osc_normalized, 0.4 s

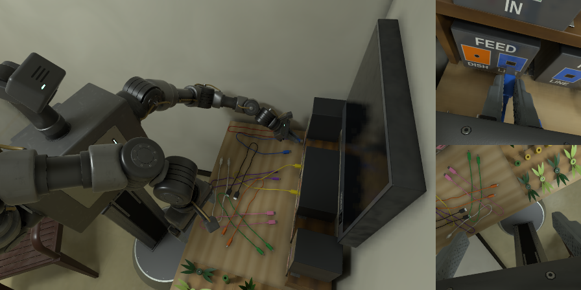R 456 35 467, 0 0 -100, 0 -100 0, 110. L 484 691 53, 73 22 -64, 29 -96 0, 14. Base. Camera 692 -75 1084, -42 43 -80, 82 55 -13

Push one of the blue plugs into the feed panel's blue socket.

[0.000, 0.000, 0.000, 0.000, 0.000, 0.000, -1.00, 0.089, 0.031, 0.003, 0.000, 0.000, 0.000, 1.00, 0.000, 0.000, 0.000]
